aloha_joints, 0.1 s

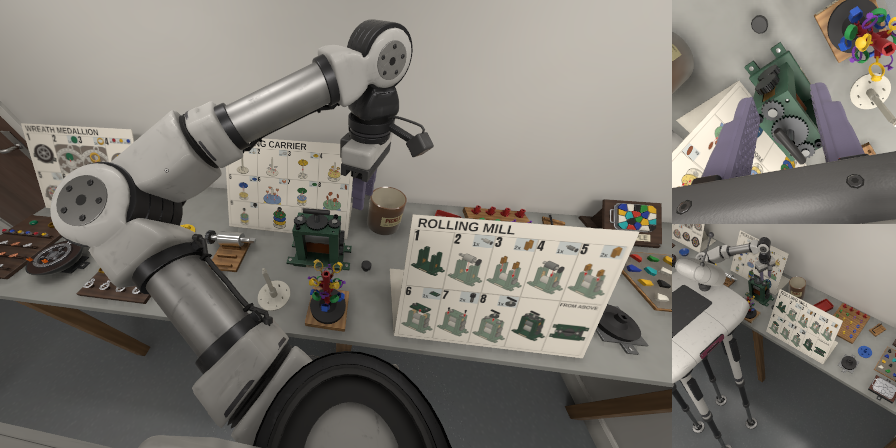R joints -65 109 59 115 58 107 49, 602 11 1182, 0 -1 -100, -95 33 0, 40. Torso joints 666. Base. Head 9 46. Camera 250 12 1459, 69 10 -72, 15 -99 0
[-1.133, 1.900, 1.036, 2.010, 1.017, 1.872, 0.848, 0.36, 0.666, 0.000, 0.000, 0.000, 0.149, 0.798]

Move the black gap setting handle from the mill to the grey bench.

[-1.206, 1.893, 1.105, 1.953, 1.081, 1.849, 0.870, 0.36, 0.665, 0.000, 0.000, 0.000, 0.147, 0.798]
